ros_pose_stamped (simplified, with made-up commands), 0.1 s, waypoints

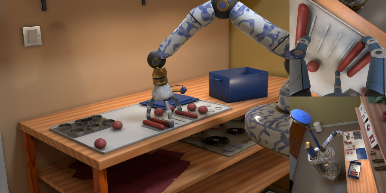R 520 214 32, 0 -18 -98, 1 98 -18, 142, tips 0 -82 146, 69 39 146, -68 39 146. Base. Camera -552 1283 505, 72 -64 -25, -67 -74 -4
pose: {position: {x: 0.5204, y: 0.2138, z: 0.0317}, orientation: {x: -0.007, y: -0.996, z: 0.090, w: 0.000}}
gripper: {position: 0.1421}
thumb: {thumb_x: 0.0000, thumb_y: -0.0817, thumb_z: 0.1464}
index: {index_x: 0.0687, index_y: 0.0393, index_z: 0.1464}
middle: {middle_x: -0.0682, middle_y: 0.0391, middle_z: 0.1464}
base: {forward: 0.0000, left: 0.0000, turn_left: 0.000}

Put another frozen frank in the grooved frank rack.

pose: {position: {x: 0.5209, y: 0.2136, z: 0.0318}, orientation: {x: -0.012, y: -0.996, z: 0.089, w: 0.001}}
gripper: {position: 0.1379}
thumb: {thumb_x: 0.0000, thumb_y: -0.0788, thumb_z: 0.1467}
index: {index_x: 0.0657, index_y: 0.0374, index_z: 0.1463}
middle: {middle_x: -0.0662, middle_y: 0.0384, middle_z: 0.1462}
base: {forward: 0.0000, left: -0.0008, turn_left: 0.000}
